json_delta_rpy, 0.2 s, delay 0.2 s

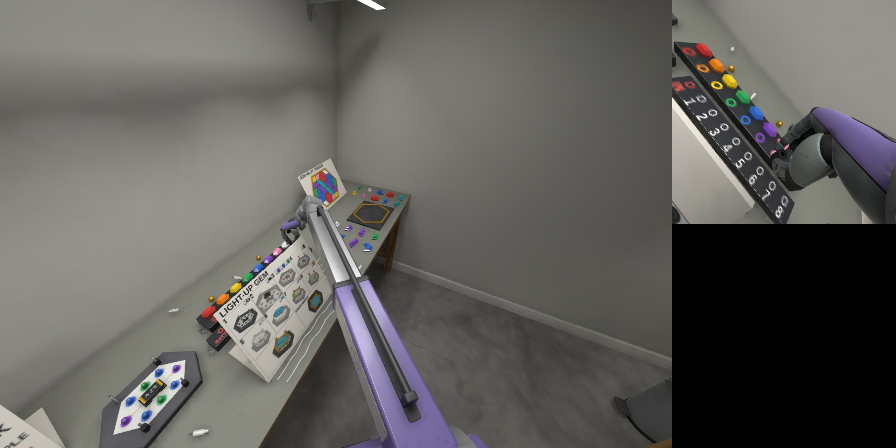R 868 186 1045, 0 0 -100, 43 90 0, 7, tips 15 37 121, 23 60 122, 6 58 122, -8 28 65, -17 31 57. Base. Camera 43 153 1703, 80 -17 -57, -21 -98 0

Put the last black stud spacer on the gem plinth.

{"arm": {"position": {"x": -17.9, "y": 43.4, "z": -2.0}, "rotation": {"roll": 0.0, "pitch": 0.0, "yaw": 1.1}, "grip": 0.00}}
